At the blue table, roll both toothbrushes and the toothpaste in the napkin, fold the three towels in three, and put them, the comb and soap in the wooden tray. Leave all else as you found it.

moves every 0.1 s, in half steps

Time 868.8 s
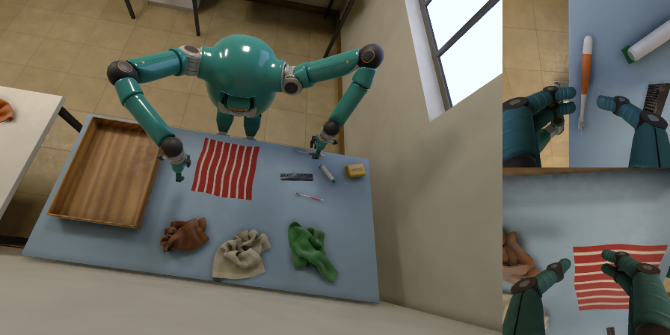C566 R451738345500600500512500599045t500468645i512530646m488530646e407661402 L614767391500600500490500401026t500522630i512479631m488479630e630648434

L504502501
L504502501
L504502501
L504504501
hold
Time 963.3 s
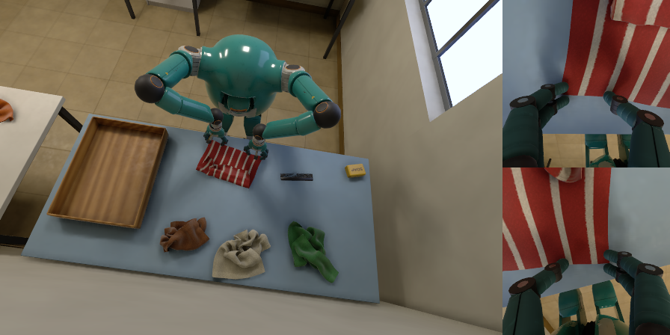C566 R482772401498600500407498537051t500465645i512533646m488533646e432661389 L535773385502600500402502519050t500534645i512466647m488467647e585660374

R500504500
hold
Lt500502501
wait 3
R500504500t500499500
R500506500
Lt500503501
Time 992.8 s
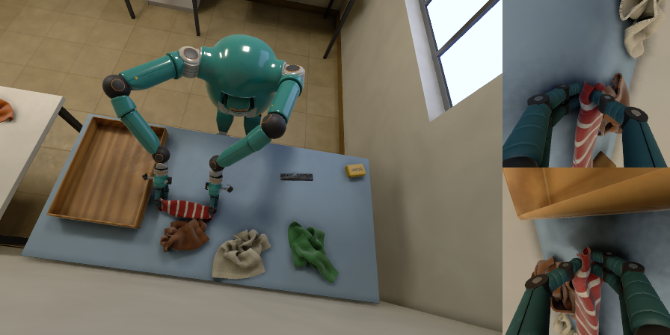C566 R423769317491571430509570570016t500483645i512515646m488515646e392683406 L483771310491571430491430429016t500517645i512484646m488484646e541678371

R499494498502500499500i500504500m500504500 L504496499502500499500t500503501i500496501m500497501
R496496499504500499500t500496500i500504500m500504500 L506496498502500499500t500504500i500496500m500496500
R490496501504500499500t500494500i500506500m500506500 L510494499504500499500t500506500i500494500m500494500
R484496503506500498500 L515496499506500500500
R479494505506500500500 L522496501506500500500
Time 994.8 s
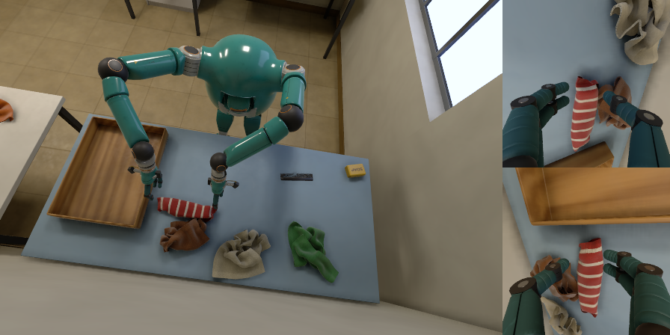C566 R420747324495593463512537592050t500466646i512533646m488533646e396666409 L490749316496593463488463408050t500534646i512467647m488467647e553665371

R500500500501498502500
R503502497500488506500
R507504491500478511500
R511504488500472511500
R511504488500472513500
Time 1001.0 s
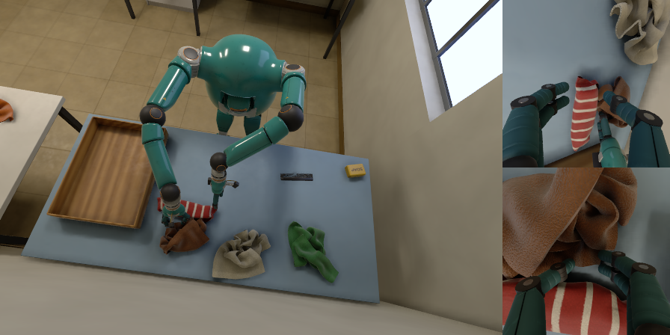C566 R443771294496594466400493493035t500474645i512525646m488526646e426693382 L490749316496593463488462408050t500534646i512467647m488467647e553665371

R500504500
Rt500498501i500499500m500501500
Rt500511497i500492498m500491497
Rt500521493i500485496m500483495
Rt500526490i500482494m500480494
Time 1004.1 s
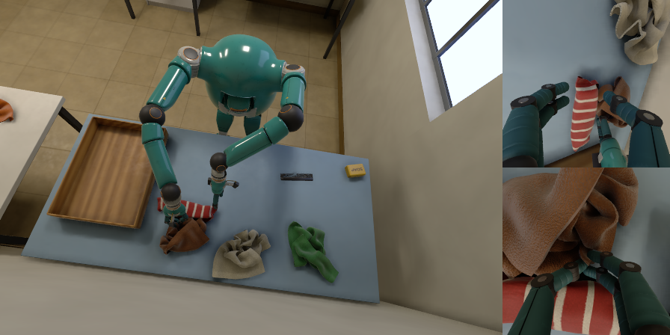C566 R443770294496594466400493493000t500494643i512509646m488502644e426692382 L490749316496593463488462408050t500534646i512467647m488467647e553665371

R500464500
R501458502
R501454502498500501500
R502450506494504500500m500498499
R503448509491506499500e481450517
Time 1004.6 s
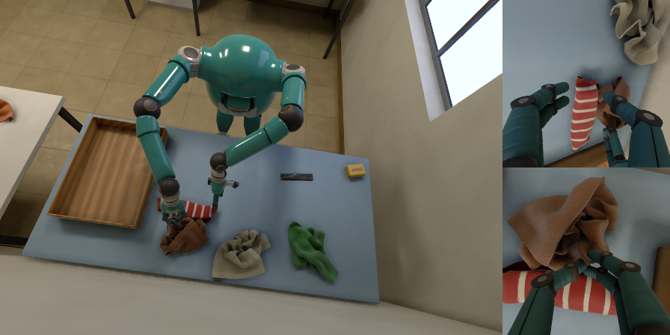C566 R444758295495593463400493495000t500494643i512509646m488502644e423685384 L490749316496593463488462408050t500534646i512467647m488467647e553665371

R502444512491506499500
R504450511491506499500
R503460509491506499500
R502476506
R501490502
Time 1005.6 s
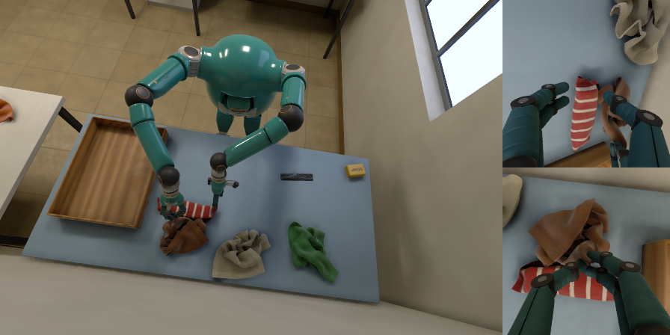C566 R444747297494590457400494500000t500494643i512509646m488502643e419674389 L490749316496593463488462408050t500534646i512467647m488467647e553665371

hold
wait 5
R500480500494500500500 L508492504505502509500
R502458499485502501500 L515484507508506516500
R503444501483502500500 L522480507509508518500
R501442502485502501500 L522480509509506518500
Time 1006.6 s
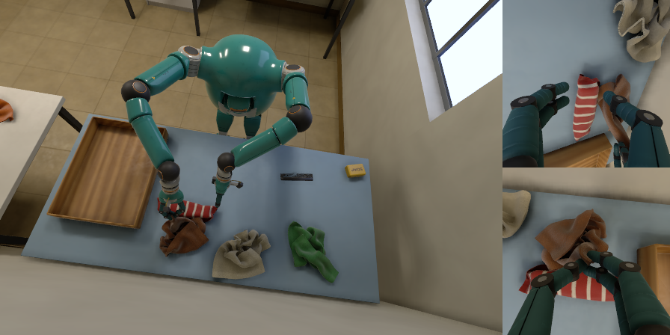C566 R445741297494587450400493501000t500494643i512509646m488502643e416669391 L492746317487593466489465407050t500534646i512467647m488467647e562664370

R499436498485502501500 L522478509509506520500
R501432497485502501500t500507497e495460523 L525476510509506520500
R502430499484502502500 L527474510511506519500
R502426499483502500500 L527472512511506519500
R502424499485502499500 L527474512509506518500
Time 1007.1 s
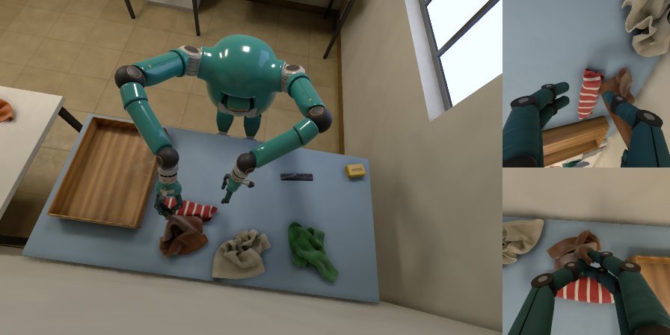C566 R445720297492577437400494504000t500494643i512509646m488502643e414660397 L499739320467591476490472405050t500534646i512467647m488467647e581665371

R502424499485502501500t500507497i500490496 L526474512509508518500
R502424499485502501500 L524472513509508518500
R502424499485502501500 L524474513510506518500
R500424500484502502500 L521474512511506519500
R500428500483502500500e499472522 L521476512509506520500t500497500i500503500m500503500
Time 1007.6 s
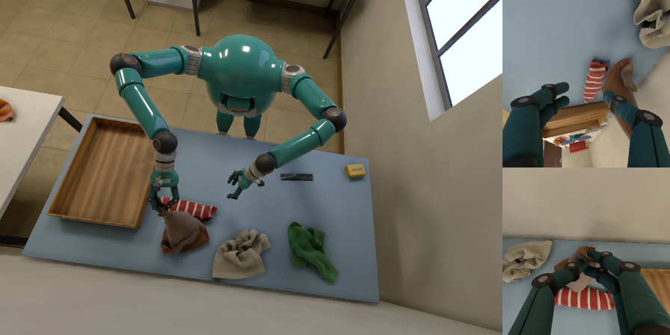C566 R445699296491567426400494507000t500494643i512509646m488502643e412653403 L505731324450585486488477403050t500534646i512467647m488467647e596668374

R500426500485502499500 L520476514509506520500t500495499i500504499
R501422502487502500500 L518474515509504520500t500497500i500503500
R499420503487502500500 L519476517510504522500t500494499i500505499m500504499
R499416504485502499500 L519474519510504522500t500501500i500500501m500501500
R498414507485502499500t500507497 L521474516510504522500i500499500
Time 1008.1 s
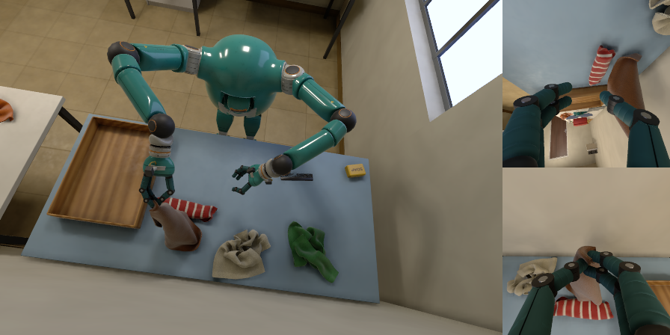C566 R445677297490557418401496510000t500494643i512509646m488502643e412647408 L510724329433574495489483402040t500528645i512472646m488471646e608673378

R498412507485502499500 L519472517510504522500
R498418507485502501500t500508496i500489496m500497499e505476520 L517474519510504522500
R499422509487502500500t500511495i500487495m500495498e502484516 L517476517510504522500
R500430511487502498500t500513493i500485493m500493497e493498509 L514478516509504520500
R498440511485502499500t500516491i500483492m500491496e487506507 L512482517509504520500
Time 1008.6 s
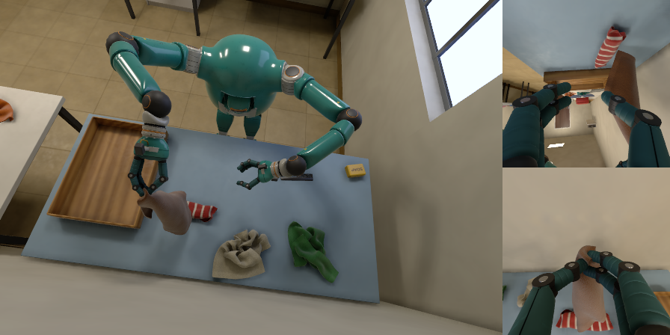C566 R445654299489545412401499512000t500495643i512509647m488501643e412643412 L515717334419559503488489401044t500531645i512470647m488470647e617679382

R498452511485500501500t500518490i500481491m500490495e486506507 L509482514510502522500
R498464513487500500500t500520488i500479490m500488494e486504509 L507488513510502522500
R499474522 L504488511507502519500
R500484530e484502514 L501492510505502515500
R500486542t500520488e477508514 L499490509505502513500
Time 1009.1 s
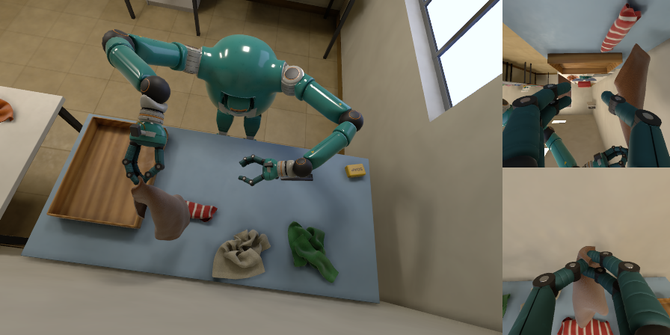C566 R444644305489537408401500512000t500496643i512509647m488500643e408643415 L516713337410543508488494401044t500531645i512470647m488470647e622684385

R502488552e471512519 L497492510505502513500
R502490561e470510523 L497492510505500513500
R502490567i500478489e469512526 L497494510505500513500
R502490571e471512525 L497494510507500513500
R502492571e474508528 L496494508507500513500
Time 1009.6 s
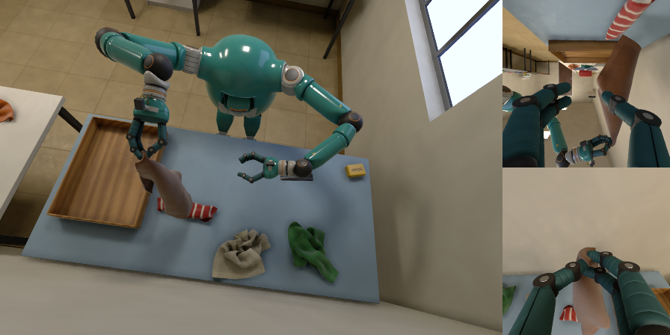C566 R445642322489537408401500512000t500496643i512509647m488500643e399647422 L515710340406531510488497401044t500531645i512470647m488470647e624688386

R504492566e478510523 L498494505505502513500
R504494560500500500500e481510517 L498498507505502513500e504514499
R502496548 L498498505505500513500
R501496538 L497496503505500513500
R501498521t500518490i500480491m500491495 L499500503
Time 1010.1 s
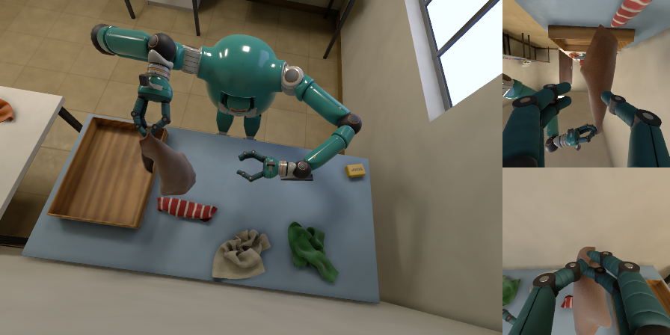C566 R445640337489537408401500512000t500496643i512509647m488500643e394649427 L514709342402519512488500401044t500531645i512470647m488470647e625693386

Rt500512494i500485494m500495498
Rt500507497i500489496m500499500
hold
Rt500508496i500488495
Rm500497498
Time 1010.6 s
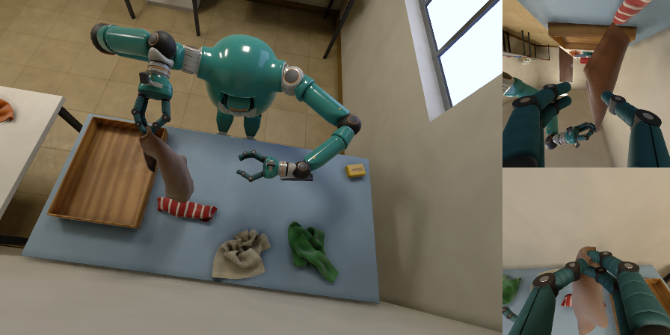C566 R445640338489537408401500512000t500495644i512509647m488501644e394648428 L514709342402518512488500401044t500531645i512470647m488470647e625693386

hold
hold
Rm500497499
hold
hold
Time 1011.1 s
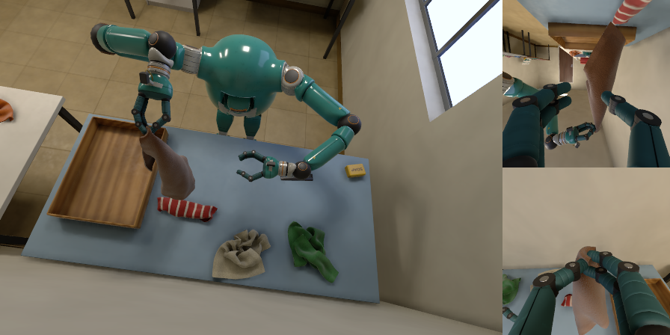C566 R445640338489537408401500512000t500495644i512509647m488502644e394648428 L514709342402518512488500401044t500531645i512470647m488470647e625693386

hold
hold
hold
hold
hold
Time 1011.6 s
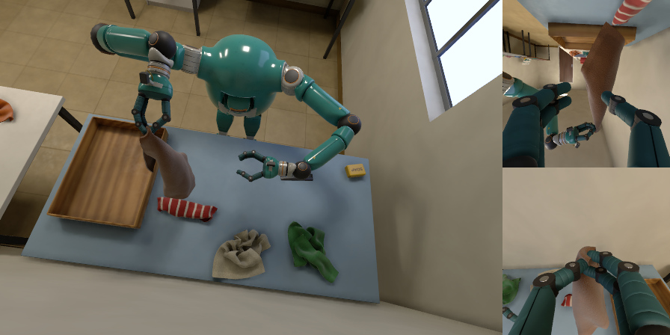C566 R445640338489537408401500512000t500495644i512509647m488502644e394648428 L514709342402518512488500401044t500531645i512470647m488470647e625693386

hold
hold
hold
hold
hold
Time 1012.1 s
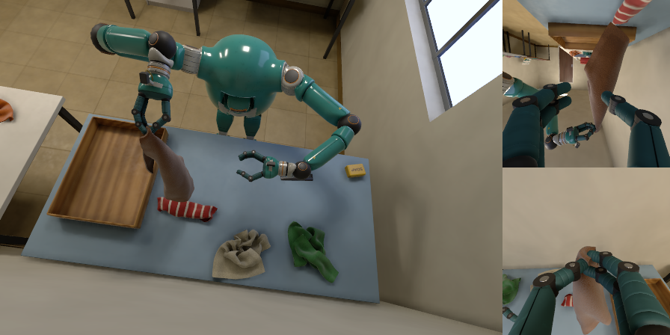C566 R445640338489537408401500512000t500495644i512509647m488502644e394648428 L514709342402518512488500401044t500531645i512470647m488470647e625693386

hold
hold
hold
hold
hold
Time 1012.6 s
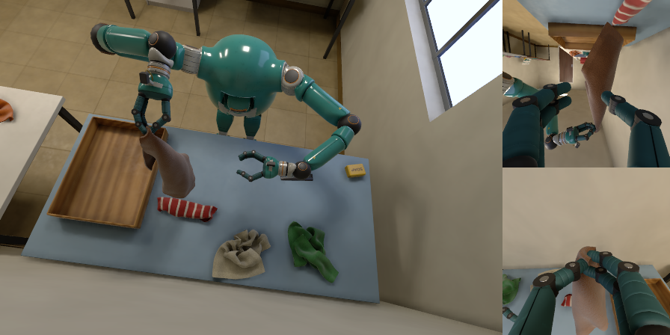C566 R445640338489537408401500512000t500495644i512509647m488502644e394648428 L514709342402518512488500401044t500531645i512470647m488470647e625693386

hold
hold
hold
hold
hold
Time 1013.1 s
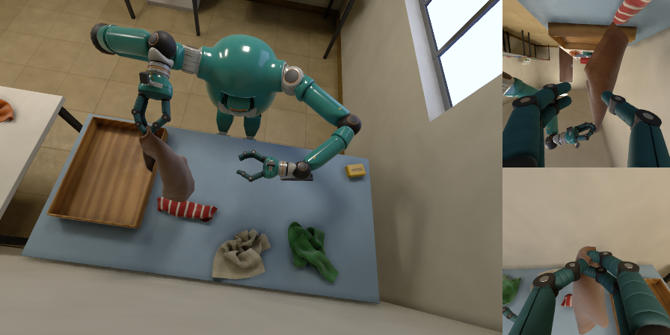C566 R445640338489537408401500512000t500495644i512509647m488502644e394648428 L514709342402518512488500401044t500531645i512470647m488470647e625693386

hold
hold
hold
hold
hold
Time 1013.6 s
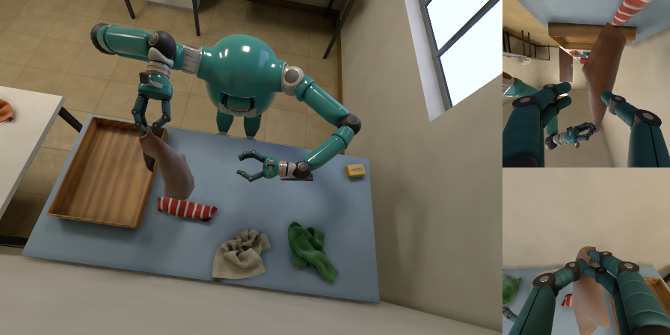C566 R445640338489537408401500512000t500495644i512509647m488502644e394648428 L514709342402518512488500401044t500531645i512470647m488470647e625693386

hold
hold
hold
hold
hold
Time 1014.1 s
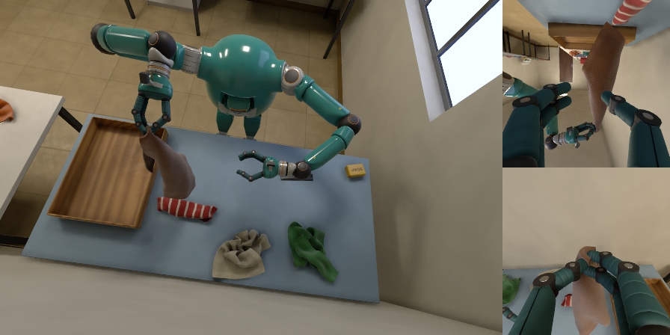C566 R445640338489537408401500512000t500495644i512509647m488502644e394648428 L514709342402518512488500401044t500531645i512470647m488470647e625693386

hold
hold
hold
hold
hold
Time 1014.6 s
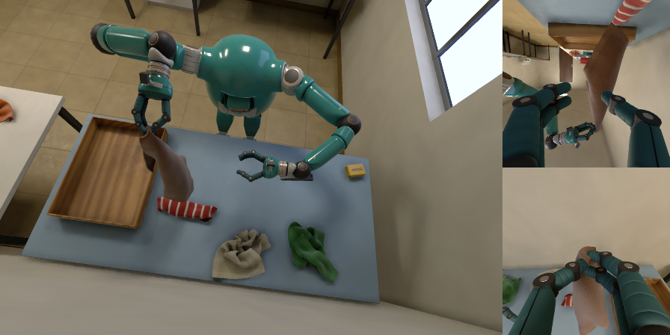C566 R445640338489537408401500512000t500495644i512509647m488502644e394648428 L514709342402518512488500401044t500531645i512470647m488470647e625693386

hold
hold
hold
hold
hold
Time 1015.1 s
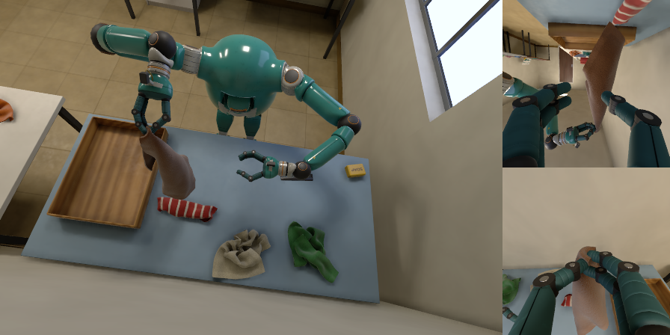C566 R445640338489537408401500512000t500495644i512509647m488502644e394648428 L514709342402518512488500401044t500531645i512470647m488470647e625693386

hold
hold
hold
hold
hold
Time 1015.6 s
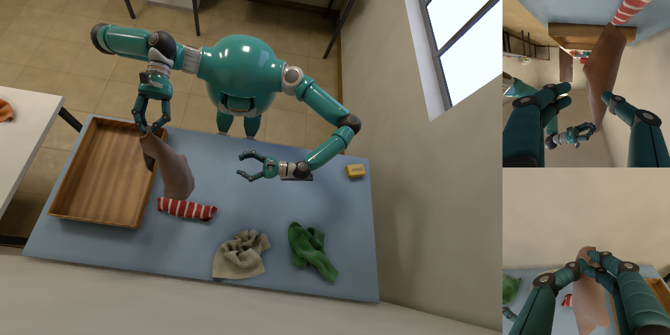C566 R445640338489537408401500512000t500495644i512509647m488502644e394648428 L514709342402518512488500401044t500531645i512470647m488470647e625693386

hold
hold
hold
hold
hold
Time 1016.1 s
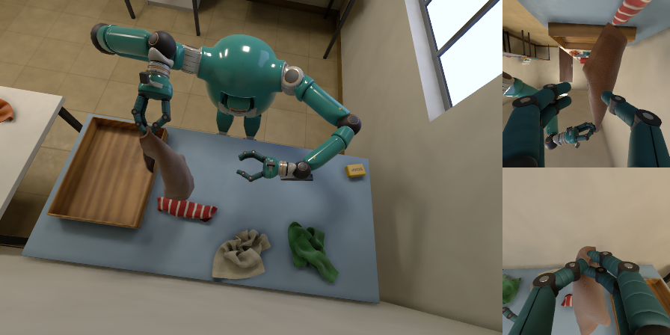C566 R445640338489537408401500512000t500495644i512509647m488502644e394648428 L514709342402518512488500401044t500531645i512470647m488470647e625693386

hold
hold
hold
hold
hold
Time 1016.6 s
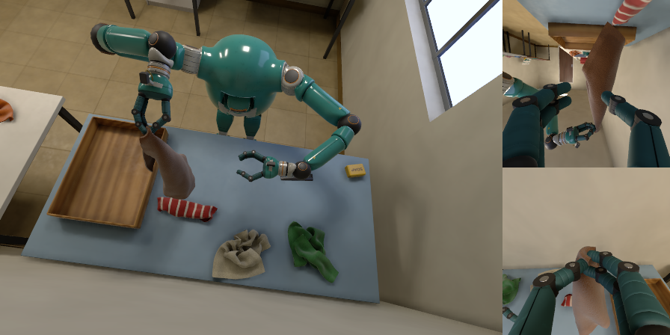C566 R445640338489537408401500512000t500495644i512509647m488502644e394648428 L514709342402518512488500401044t500531645i512470647m488470647e625693386

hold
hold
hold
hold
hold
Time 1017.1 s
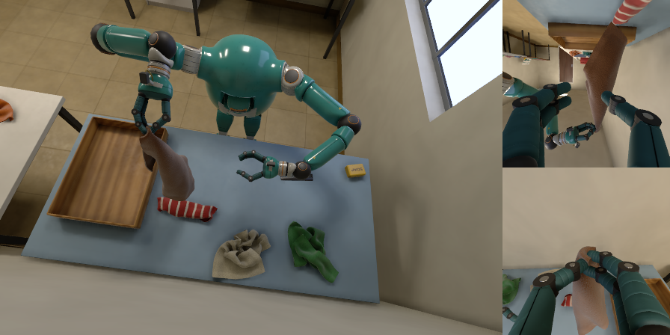C566 R445640338489537408401500512000t500495644i512509647m488502644e394648428 L514709342402518512488500401044t500531645i512470647m488470647e625693386

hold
R499500503500486500500 L497498497501502502500
R496500506500472500500 L493498492501504502500
R493500509502468499500t500510495i500487494m500496498 L490498489500504500500
R493500509502466499500t500508496i500488495 L490496489500504500500
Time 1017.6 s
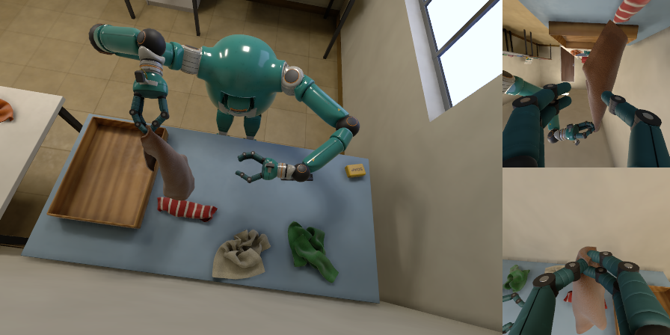C566 R445640339504538407400500496000t500495644i512509647m488502644e389652432 L513708340403517514485500401044t500531645i512470647m488470647e623694384

R494500508500466500500 L489496487500504500500
R493500509500468500500m500497499 L488496485500504500500
R493500509500468500500 L488496483501504502500
R493498509500466500500 L486496484501504502500
R493498509500466500500 L486494484500504500500
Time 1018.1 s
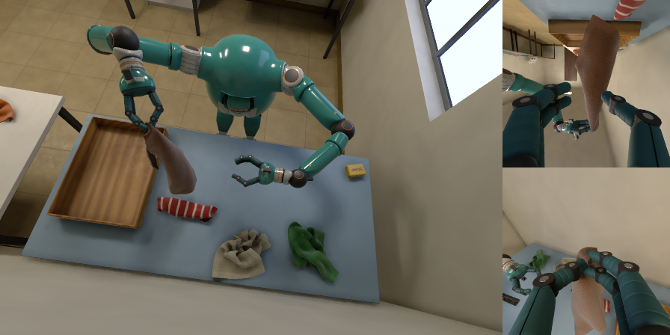C566 R443640341532538413406499465000t500495644i512509647m488501644e383659438 L509707336403516518481500402044t500531645i512470647m488470647e617695380

R493498511500466500500 L486494484500504500500
R493500511501468502500t500509496 L486496484500504500500
R493500509501468502500 L486496484498504501500
R493500509502466499500 L485494482499504503500
R493500509502466499500 L485496482501504502500
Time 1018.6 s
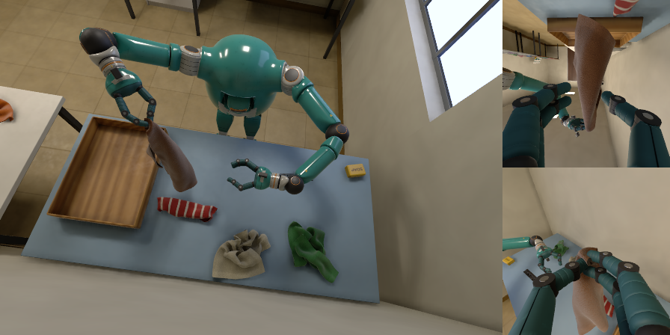C566 R442640345557539428422499438000t500494644i512509647m488501644e381663439 L506706332404516522477500403044t500531645i512470647m488470647e610696375

R494500508500466500500 L486496484
R494500508500466500500 L486494484500504500500
R494498508500468500500 L488494485
R494498506500468500500 L488496485500504500500
R496500506501466502500 L489498487500504500500
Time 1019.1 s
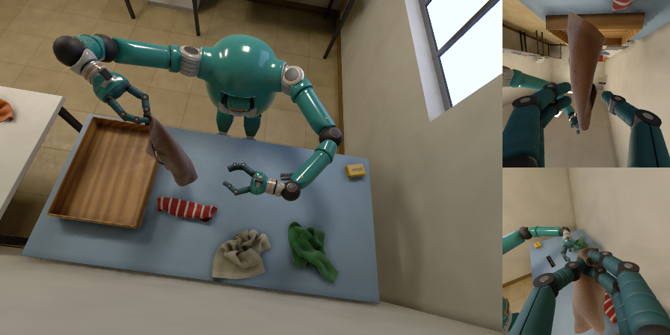C566 R441640347575539447442500418000t500494644i512509647m488501644e382664433 L503705328405515525474500403044t500531645i512470647m488470647e603696371

R496500506501466502500e517494464 L489498487501504502500
R495500504500468500500m500497499 L490496489501504502500
R497498503500468500500 L490496491500504500500
R498500501500468500500 L492498490500504500500
R498500501500468500500 L495500491500504500500
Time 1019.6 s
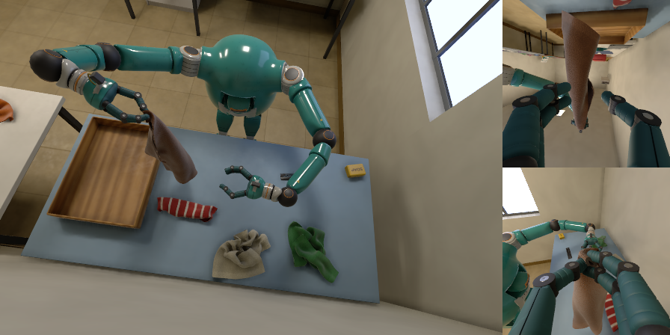C566 R440640349588540475473499404000t500494644i512509647m488500644e388663422 L500704324406514530470500405044t500531645i512470647m488470647e596697368

R497500499501466502500t500510495 L498498494500504500500
R499500498501470502500 L497498497
R502500499501482502500t500513494i500486494m500495498 L499500498501502502500
Rt500512494m500496498
Rt500510495i500488495m500497498
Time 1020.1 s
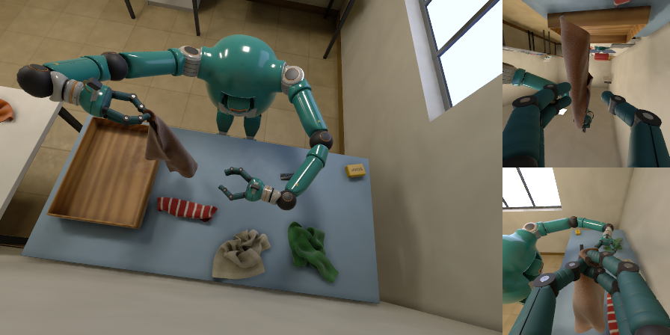C566 R440640349591541495494500400000t500494645i512509647m488499644e397661411 L499704323406514532467500405044t500531645i512470647m488470647e594697367

Ri500487495
hold
L500500500
hold
hold
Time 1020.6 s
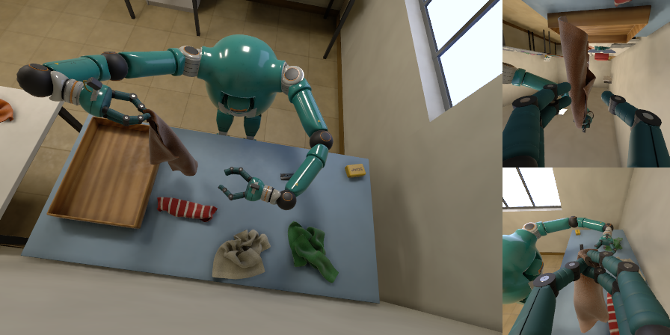C566 R440640349591541494494500400000t500494645i512509647m488500643e397661411 L499704323406514532467500405044t500531645i512470647m488470647e594697367

Rm500498499
hold
hold
hold
hold
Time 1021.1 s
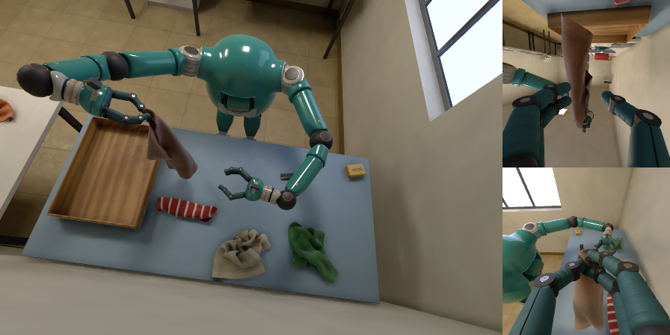C566 R440640349591541494494500400000t500494645i512509647m488500643e397661411 L499704323406514532467500405044t500531645i512470647m488470647e594697367

hold
hold
hold
hold
hold
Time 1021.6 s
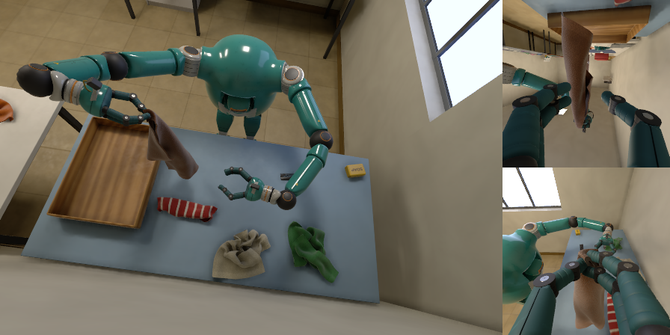C566 R440640349591541494494500400000t500494645i512509647m488500643e397661411 L499704323406514532467500405044t500531645i512470647m488470647e594697368

hold
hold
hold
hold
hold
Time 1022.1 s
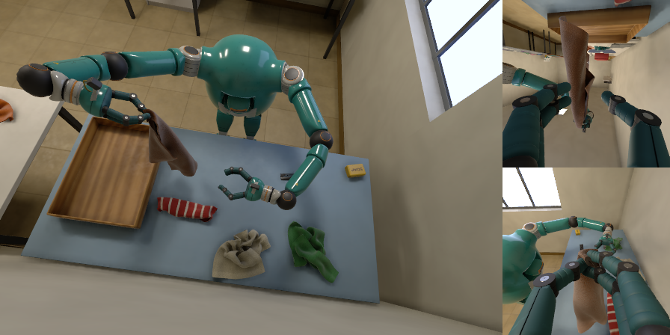C566 R440640349591541494494500400000t500494645i512509647m488500643e397661411 L499704323406514532467500405044t500531645i512470647m488470647e594697368

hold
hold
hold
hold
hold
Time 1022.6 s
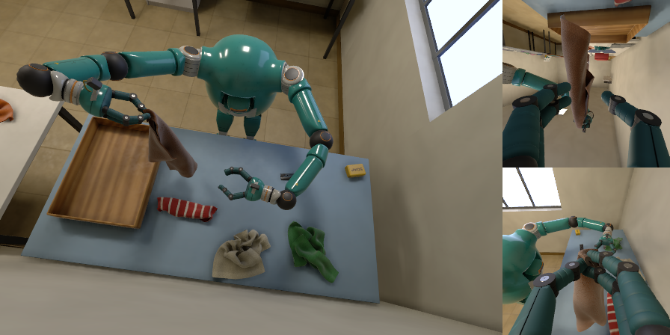C566 R440640349591541494494500400000t500494645i512509647m488500643e397661411 L499704323406514532467500405044t500531645i512470647m488470647e594697367

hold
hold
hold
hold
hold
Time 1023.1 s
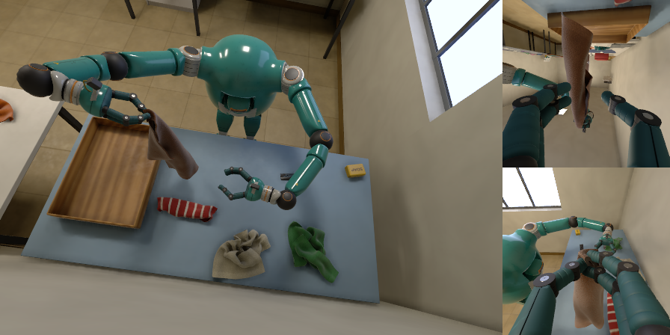C566 R440640349591541494494500400000t500494645i512509647m488500643e397661411 L499704323406514532467500405044t500531645i512470647m488470647e594697367

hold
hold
L486490509500498500500t500499500i500502500m500502500
L468478518501496502500t500496500i500505500m500505500
L459468521501494502500m500505500
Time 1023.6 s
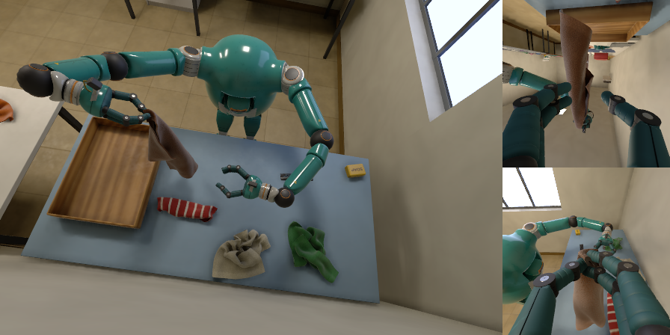C566 R440640349591541494494500400000t500494645i512509647m488500643e397661411 L496701325406513531469500405041t500530645i512471647m488472647e594696368

L453464523501494502500t500496500i500505500m500505500e498478501
L452462525501494504500t500496500i500504500e496476499
L451464528501494504500i500503499m500503499
L452464525501494502500i500501500m500501500
L455466522501494502500t500496499i500504499m500504499
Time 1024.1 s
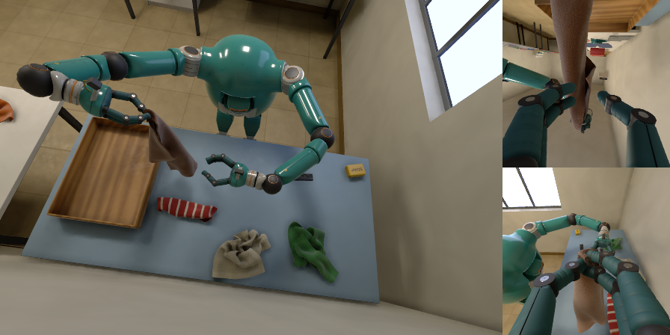C566 R440640349591541494494500400000t500494645i512509647m488500643e397661411 L482691331404510526474500403030t500525645i512477646m488477646e592691367

L462472520501496502500t500501500i500499500m500499500
L470480517501496502500t500495499i500503499m500503499
L484488510501496502500t500501501i500499501m500498501
L495496504m500499501
hold
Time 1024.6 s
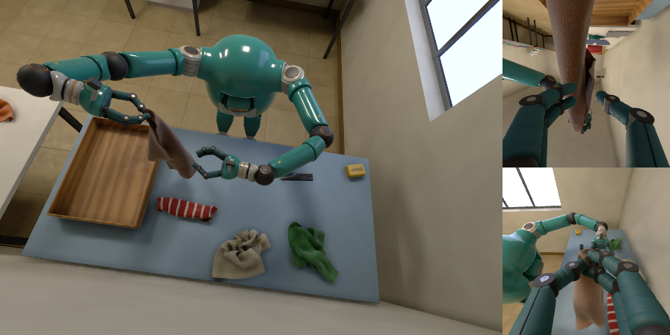C566 R440640350591541494494500400000t500494645i512509647m488500643e397661411 L475686335403509522478500403028t500523645i512478646m488478646e591688367

hold
hold
hold
hold
hold
hold
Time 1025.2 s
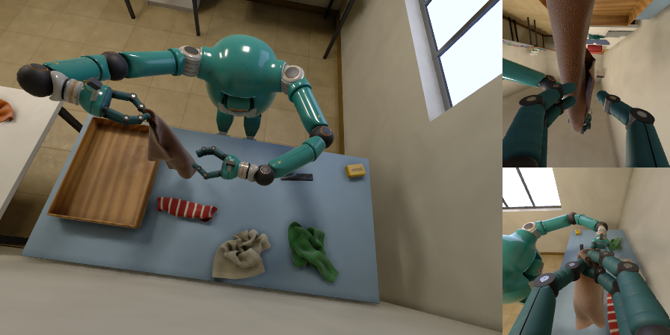C566 R440640349591541494494500400000t500494645i512509647m488500643e397661411 L475686335403509522477500403029t500524646i512477647m488477647e591688367

hold
hold
hold
hold
hold
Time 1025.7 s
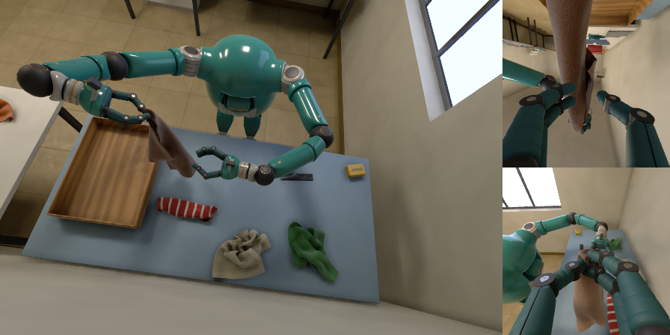C566 R440640349591541494494500400000t500494645i512509647m488500643e397661411 L475686335403509522477500403029t500524646i512477647m488477647e590688367

hold
hold
hold
hold
L481516500t500498500i500502500m500502500
L462532501t500493498i500506498m500506498
